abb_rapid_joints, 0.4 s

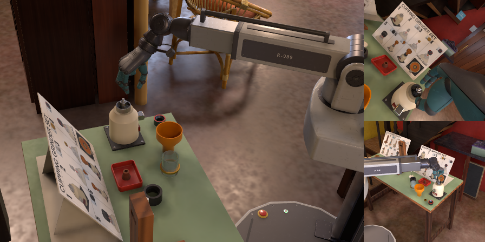R joints 0 89 117 30 -65 -56, 711 93 217, 1 0 -100, 66 75 1, 33, tips 15 24 122, 24 72 123, 6 72 123, -9 32 78, -18 32 70. Torso joints 708. Camera 229 1256 1132, 19 -74 -64, -95 -30 6
MoveAbsJ [0.1,88.9,117.1,29.8,-65.0,-55.6], vmax, fine, tool0;
g_MoveTo 32.9;
Set_thumb [15.0,23.8,122.0];
Set_index [23.7,71.7,122.9];
Set_middle [6.3,71.6,122.6];
Set_ring [-9.0,31.6,77.6];
Set_little [-18.5,32.2,70.1];
Set_torso [707.9];

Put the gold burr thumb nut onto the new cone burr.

MoveAbsJ [3.6,82.9,64.6,33.0,-62.9,-63.9], vmax, fine, tool0;
Set_thumb [15.1,23.9,122.1];
Set_index [23.6,71.1,122.8];
Set_middle [6.3,71.3,122.6];
Set_ring [-9.1,31.4,77.0];
Set_little [-17.6,32.5,70.5];
